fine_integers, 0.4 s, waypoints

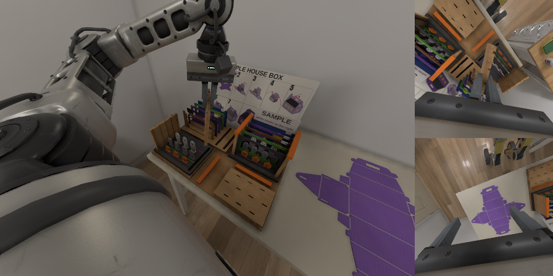R 342 -316 427, 0 0 -100, 0 100 0, 110. L 362 298 270, -2 7 -100, -68 73 6, 9. Base. Head 43 45. Camera 99 56 483, 52 48 -71, 68 -73 0
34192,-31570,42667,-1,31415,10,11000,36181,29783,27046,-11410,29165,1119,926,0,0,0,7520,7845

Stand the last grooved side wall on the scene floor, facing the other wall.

34196,-31596,42656,-1,31413,9,11000,33314,30158,25582,-3359,31121,1594,26,-2,-1,0,7512,7842
